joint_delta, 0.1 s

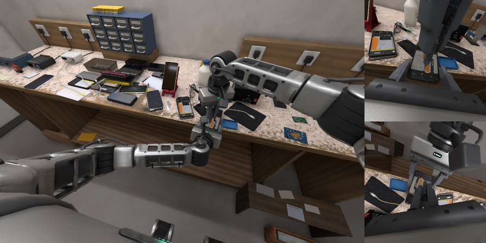R joints 81 4 -89 61 -98 86 -152, 515 11 115, 0 0 -100, -49 87 0, 11. L joints 36 17 -77 90 -30 -64 -96, 526 6 38, 92 -9 -37, -10 -99 0, 74. Torso joints 417. Camera 116 21 508, 64 18 -75, 27 -96 0

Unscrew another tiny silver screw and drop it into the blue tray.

R505501500502504503456489 L500501500502498499500490
